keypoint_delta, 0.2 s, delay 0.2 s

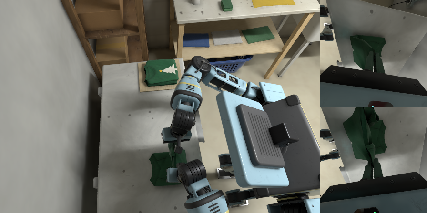R 26 922 305, -18 97 -14, -97 -20 -16, 5. L 39 922 169, -22 97 10, -98 -22 -2, 4. Base. Camera 1940, -2 88 48, 100 3 0

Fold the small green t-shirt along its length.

R471510498524501502532507504 L470510498532507503524501503 B500500500
